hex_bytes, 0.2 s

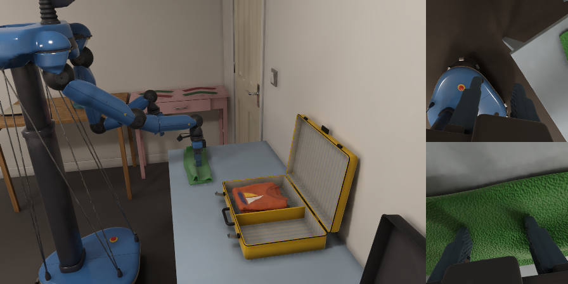R -110 806 1611, -1 100 0, 15 0 -99, 69. L -337 714 1802, 8 99 11, 81 0 -59, 39. Base. Camera 831, -1 40 92, 100 4 0

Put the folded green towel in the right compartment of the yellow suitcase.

7FF80080C800800800445800800800800800800968800800800
